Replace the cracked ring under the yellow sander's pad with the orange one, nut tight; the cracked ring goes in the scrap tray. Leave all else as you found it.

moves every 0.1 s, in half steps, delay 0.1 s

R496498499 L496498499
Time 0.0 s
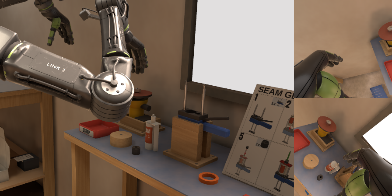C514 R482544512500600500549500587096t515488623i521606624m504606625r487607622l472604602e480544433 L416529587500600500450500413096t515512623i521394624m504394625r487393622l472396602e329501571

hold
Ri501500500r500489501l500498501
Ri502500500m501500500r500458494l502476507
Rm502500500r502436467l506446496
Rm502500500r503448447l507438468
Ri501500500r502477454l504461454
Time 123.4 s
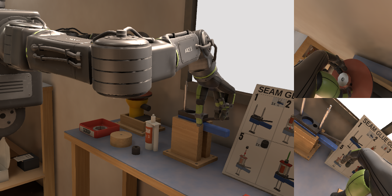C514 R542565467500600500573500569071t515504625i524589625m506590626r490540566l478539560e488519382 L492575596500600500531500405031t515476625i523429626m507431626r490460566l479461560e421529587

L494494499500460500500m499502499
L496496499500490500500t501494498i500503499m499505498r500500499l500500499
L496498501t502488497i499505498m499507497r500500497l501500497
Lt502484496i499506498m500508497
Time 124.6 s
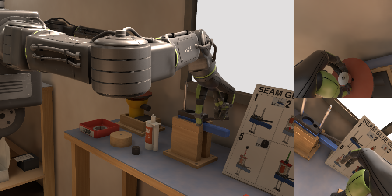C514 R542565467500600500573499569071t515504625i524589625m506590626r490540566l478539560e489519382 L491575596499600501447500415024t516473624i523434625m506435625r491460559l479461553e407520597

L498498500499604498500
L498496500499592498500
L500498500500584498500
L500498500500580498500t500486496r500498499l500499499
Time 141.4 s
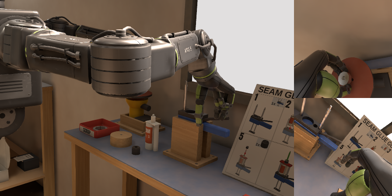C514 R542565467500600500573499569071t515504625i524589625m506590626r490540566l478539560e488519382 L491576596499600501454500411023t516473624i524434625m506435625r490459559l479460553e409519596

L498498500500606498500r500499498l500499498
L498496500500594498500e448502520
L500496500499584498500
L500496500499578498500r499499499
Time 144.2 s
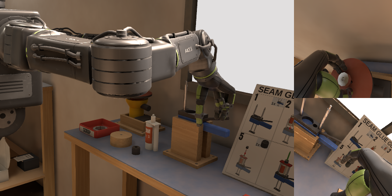C514 R542565467500600500573500569071t515504625i524589625m506590626r490540566l478539560e489519382 L492575596501600500498500400040t515481624i524426625m506426625r490459566l479460559e414529592

L495502497498394501500t500494499m500502500e582468425
L494496499500432500500t500495500i500504500m500505500
L494496499500474500500
Li500504500
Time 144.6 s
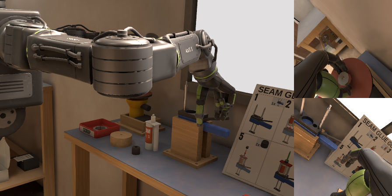C514 R542565467500600500573500569071t515504625i524589625m506590626r490540566l478539560e488519382 L492575596500600500556500417029t515475624i524431625m506431625r490459566l478461559e429525579

Lt500496500i500504500m500499500
L498498500500506500500t499500500i500502500m500501500e504490499
L500498500500542500500t500494499m500503499e477474529
L498498501500584500500t500490497i499504499m500506498r500500497l501500497
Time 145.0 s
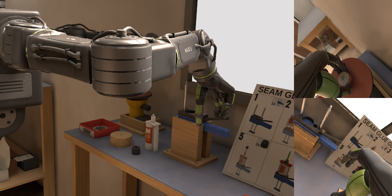C514 R542565467500600500573500569071t515504625i524589625m506590626r490540566l478539560e488519382 L492575596500600500552500414026t515474625i524433625m507431625r490459566l478461559e429525579

L494498501500604502500t501490497e426482569
L494498501500608500500t500490497i499504499r500500497
L495498503500610500500t499489497m499506498r500500497l501499497
L497498503500610500500t498487497i499505499
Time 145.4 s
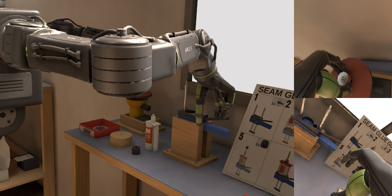C514 R542565467500600500573500569071t515504625i524589625m506590626r490540566l478539560e488519382 L492576595499600500476500403023t517472624i524434625m507433625r490460563l479461557e415520593

L497498503500608500500r500500497
L497498503500606500500r500500497l500500498
L497498503500598498500l500500498e441504523
L497498505499588498500
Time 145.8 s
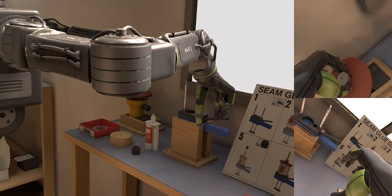C514 R542565467500600500573499569071t515504625i524589625m506590626r490540566l478539560e488519382 L491576595499600501414499450023t517472624i523434625m506433625r490460559l479460554e398521602

L499498506499582498500t497488496r500499498l500499498
L499498506500576498500
L499498506500574498500
L501498506500576500500r499499499l500499499
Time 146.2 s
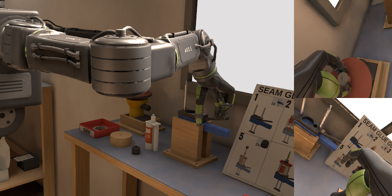C514 R542565467500600500573499569071t515504625i524589625m506590626r490540566l478539560e489519382 L491576595500600501400500509023t516472624i523435625m506433625r490459557l479459551e392523604

L501496506500580500500
L501496504500582500500t497489497i500504499e556538472
L500498502498560500500t499495499i500502499m500502499
L500498500498528500500t500501500i500499500m500499500r501501500l500501500
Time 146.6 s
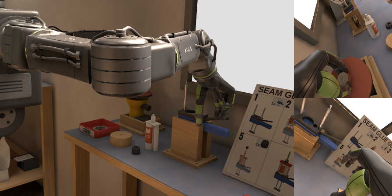C514 R542565467500600500573500569071t515504625i524589625m506590626r490540566l478539560e489519382 L491576596500600501421500562023t516472624i524435625m506433625r490458556l478459551e399529600

Lt500502500i500497500m500497500
L500498502500498500500t499504500i500495500m500495500
L498498501500470500500t498506500i500492500m500494500r500500503l500500502
L498498501500436500500t498506500i500494500r500501504l501501503
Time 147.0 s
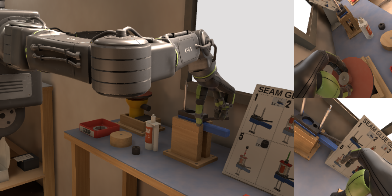C514 R542565467500600500573500569071t515504625i524589625m506590626r490540566l478539560e488519382 L492575596500600501423500564031t517476624i524431625m506429625r491459557l478459551e402530599

L496498501498420500500r499500507l501501506
L496498499499418498500t499501500
L499498498499422498500r500500504e480496507
L499496498499422498500r500500502l500500502
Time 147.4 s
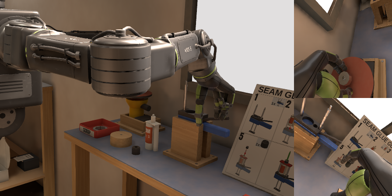C514 R542565467500600500573499569071t515504625i524589625m506590626r490540566l478539560e488519382 L491576596500600501401500512040t515481624i524426625m506426625r490460563l479461557e393528603

L498498500500418500500r500500502l500500502
L500498502500414500500
L500498500500406500500
L498498500500398500500l500500501
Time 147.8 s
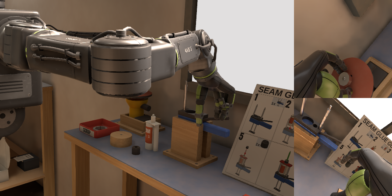C514 R542565467500600500573500569071t515504625i524589625m506590626r490540566l478539560e488519382 L492576596500600500413500451039t515480624i524426625m506426625r490460566l479461559e394528603

L498498500500392500500
L498498501500390500500e587504453
L498498500500390502500
L496498499500390502500t500497500i500503500m501503500e590500435
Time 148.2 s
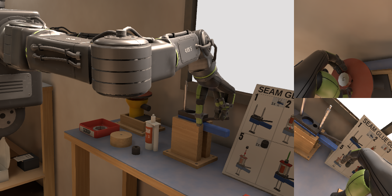C514 R542565467500600500573500569071t515504625i524589625m506590626r490540566l478539560e488519382 L492575596500600500475500403039t515480624i524426625m506426625r490460566l478461559e409529596

L494502499500390502500t500495500i500505500m501505500e585488430
L494500499500394502500t501495499i500502500m500502500l501500499e582470425
L494496499500428502500t500496500i500504500m500504500l501500500e554470445
L496496499500470500500t500497500i500504500m500504500
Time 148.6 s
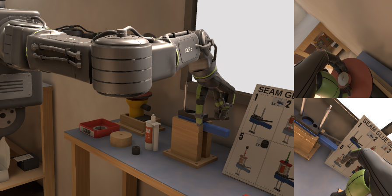C514 R542565467500600500573500569071t515504625i524589625m506590626r490540566l478539560e488519382 L492575596499600500551500414031t515476624i524430625m506430625r490460566l479461559e427526582

hold
Lt500497500i500504500m500504500
L496498499500504500500t500499500i499500500m499500500
L500498500500538500500t501494499i500501500m500501500r500500499l500500499e477484525
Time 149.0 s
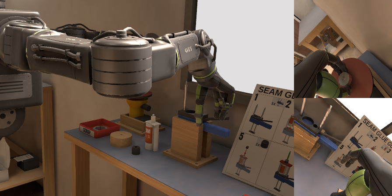C514 R542565467500600500573499569071t515504625i524589625m506590626r490540566l478539560e488519382 L492575596499600500556500417026t515475624i524433625m506433625r490460566l479461559e430524579

L500498502500582500500t501490498i499503499m500503499r500500497l500500497e445472559
L496498501500604500500i500505499m500505498
L494498501500608500500t500491498i500504499m500506498r500500497
L494498501500608500500t498490497i500504499m500506498r500500497l501499498
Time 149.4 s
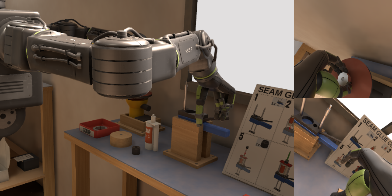C514 R542565467500600500573500569071t515504625i524589625m506590626r490540566l478539560e488519382 L492576595499600500499500400023t517472624i523435625m506433625r490460563l479461557e420521589

L496498501500608500500t497489497m500506498l501499498
L495498503500608500500t497487497i499506499m500508498r500500497l501499498
L495498503500610500500t497488497r500500497l500500498e426504534
L497498503500600500500l500500498
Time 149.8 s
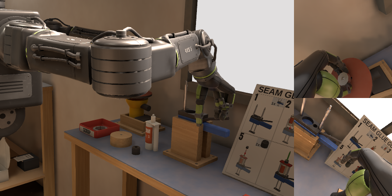C514 R542565467500600500573499569071t515504625i524589625m506590626r490540566l478539560e488519382 L492576595499600501426500433022t517472624i524435625m506433625r490460560l479460554e402521600

L497498505500588498500r500499497l500500498
L497498505499580498500
L497498505498576500500
L499498506500576500500t496487496r500499499l500499499
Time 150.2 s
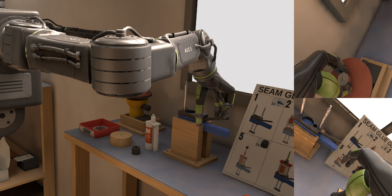C514 R542565467500600500573499569071t515504625i524589625m506590626r490540566l478539560e488519382 L491575595500600500400500493022t517472624i524436625m506434626r490459557l479459552e392522604

L499500506500576498500
L499498506500580498500
L499498506500582500500t496488496i500504498r499499499e560540473
L499500504498562500500t498494499i500502500m500503499r500499500
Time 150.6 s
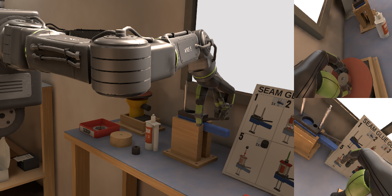C514 R542565467500600500573499569071t515504625i524589625m506590626r490540566l478539560e489519382 L491575595500600501413500550022t517472624i524436625m506434626r490458556l478459551e396526602

L500500502498530500500t501500500i500499500m500500499r500501500
Lt500502500i500497500m500497500r500501500
Lt500504500i500495500m500495500
L498500501500476500500t498507500i499491500m500492500r500501502l500501502
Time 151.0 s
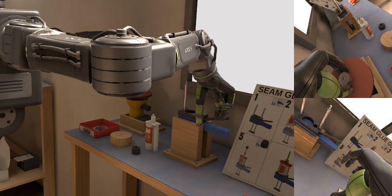C514 R542565467500600500573500569071t515504625i524589625m506590626r490540566l478539560e489519382 L492575596501600500425500567027t518475624i524433625m507432625r490459556l478458551e402530599

L498498501500440500500t498507500i499492500m500494500r500501506l501503503
L496498501498420500500t498504500i500495500m500497500l500502505
L494498499498418500500
L497498497498420500500r500500502
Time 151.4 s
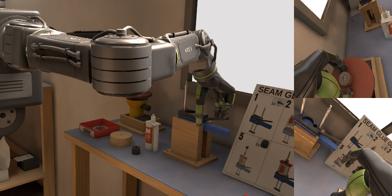C514 R542565467500600500573500569071t515504625i524589625m506590626r490540566l478539560e488519382 L492576596500600501404500528041t516481624i523425625m507426625r490460562l478461555e395529602

L499498498500422498500t500499500r500500502l501500502e495496503
L500498500500420500500r500500502l501500502
L500498500498416500500r500500502
L498498500500408500500r500500502l500500502
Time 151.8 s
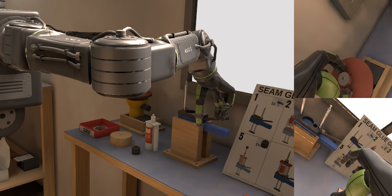C514 R542565467500600500573500569071t515504625i524589625m506590626r490540566l478539560e488519382 L492576596499600500405500468040t515480624i524425625m507426625r490460564l479461558e392528603

L498498500500396500500
L498498500500390500500e574498466
L498498501500390500500
L498496501500390500500
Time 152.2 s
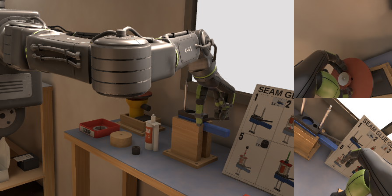C514 R542565467500600500573500569071t515504625i524589625m506590626r490540566l478539560e488519382 L492576596500600500454500411040t515480624i524425625m507426625r490460566l479461559e404528599

L496498499500390502500t500498500i500502500m500503500
L496500499499390504500t500492500i500509500m500508500e590490427
L495502497499392504500t500495499i500502500m500502499e584464423
L494496499500422500500t500496500i500505500m500505500
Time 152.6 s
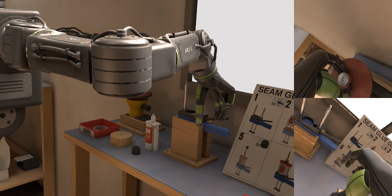C514 R542565467500600500573500569071t515504625i524589625m506590626r490540566l478539560e488519382 L492576596500600500534500406031t515476624i524430625m507430625r490460566l479461559e422528586

L496496499500466500500t500497500i500505500m500505500
Li500505500m500504500e511494488
Lt500499500i500504500m499500500
Lt500495499i499501499m500502499
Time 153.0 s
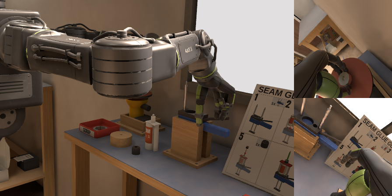C514 R542565467500600500573500569071t515504625i524589625m506590626r490540566l478539560e488519382 L492575596499600500557500418026t515475625i524434626m507433626r490460566l479461559e430524579

Lt501489497i499503499m500505498r500500497l500500498
Lt501488497i499504499l501500497
L498498501500514498500t501487497i499506499m500506498r500500497e489492512
L498496501500556498500t502481494i499510497m499510496r500500497l501499497e463480543
